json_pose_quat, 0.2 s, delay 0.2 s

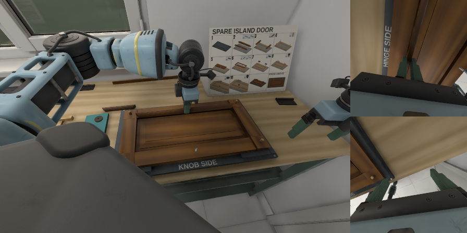R 620 -178 99, 0 0 -100, 51 -86 0, 110. L 526 217 66, 0 0 -100, -74 -68 0, 11. Base. Head 34 49. Camera 194 44 440, 54 37 -75, 57 -82 0
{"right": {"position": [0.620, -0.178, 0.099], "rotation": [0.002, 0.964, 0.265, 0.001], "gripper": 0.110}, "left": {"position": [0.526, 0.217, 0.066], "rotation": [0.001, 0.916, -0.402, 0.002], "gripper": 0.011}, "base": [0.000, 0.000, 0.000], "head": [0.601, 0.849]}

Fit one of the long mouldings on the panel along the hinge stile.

{"left": {"position": [0.525, 0.219, 0.060], "rotation": [0.000, 0.916, -0.402, -0.007], "gripper": 0.000}}
